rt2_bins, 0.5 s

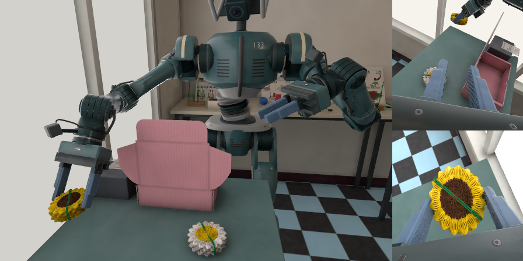R 677 -363 124, 53 -11 -84, -19 -98 1, 69. L 537 53 283, 31 -86 -40, -94 -33 0, 28. Base. Camera 1104 -25 431, -94 -14 -31, -14 99 -2

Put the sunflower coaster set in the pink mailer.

0 94 126 151 131 120 88 103 128 128 128 128 128 128 189 128 128 128
